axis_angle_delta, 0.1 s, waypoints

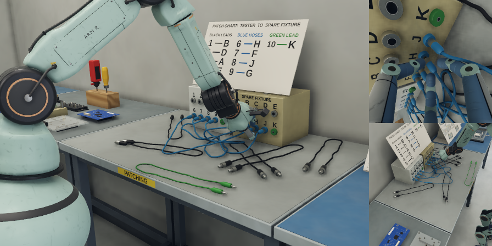R 639 -108 56, 80 17 -58, -60 19 -77, 24, tips 0 -19 147, 18 11 147, -17 11 147. Base. Camera -370 -846 415, 67 69 -26, 71 -70 -4

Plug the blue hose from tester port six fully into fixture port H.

position: -0.6 0.0 -0.2; rotation: 0.03 0.01 -1.00 0.9; gripper: 2.4; thumb: 0.0 0.0 0.0; index: 0.1 0.0 0.1; middle: 0.0 0.0 0.0
base: 0.0 0.0 0.0
